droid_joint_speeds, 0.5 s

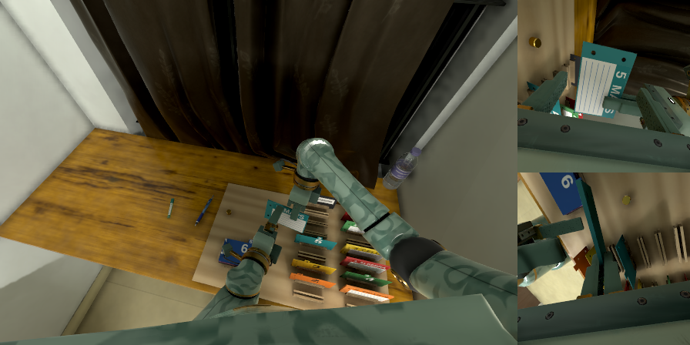R joints 27 13 -32 81 89 -134 20, 388 -137 932, -27 15 -95, 83 -47 -31, 4. L joints -6 -1 -44 82 -73 -18 -10, 370 -79 924, 83 -48 -30, 26 -15 95, 96. Torso joints 511. Base. Camera 96 -6 1540, 60 -5 -80, -9 -100 0

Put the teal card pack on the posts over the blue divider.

[0.00, 0.00, 0.00, -0.01, 0.00, 0.00, 0.00, 1.00, 0.17, -0.04, -0.08, -0.20, -0.09, -0.06, 0.24, 0.12, 0.000, 0.000, 0.000, 0.000]
